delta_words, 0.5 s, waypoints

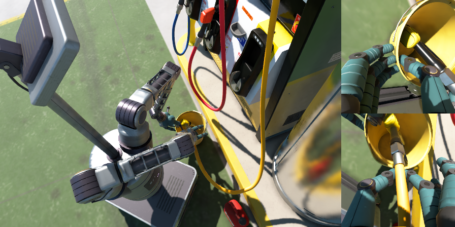R -131 1849 767, 14 91 39, 91 -27 32, 0, tips 0 -11 230, 37 124 232, 0 11 235, -37 124 232. L -270 1936 922, 35 93 9, 91 -32 -26, 1, tips 0 15 232, 37 -24 234, 0 -15 234, -37 -5 232. Camera 2184, -14 87 47, 99 16 0

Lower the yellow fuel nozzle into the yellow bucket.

R left 11 down 21 near 16 tipaway 0t500519490i500500500m500463479r500500500 L near 1 cw 1 close 1t500490496i500505498m500510496r500500500
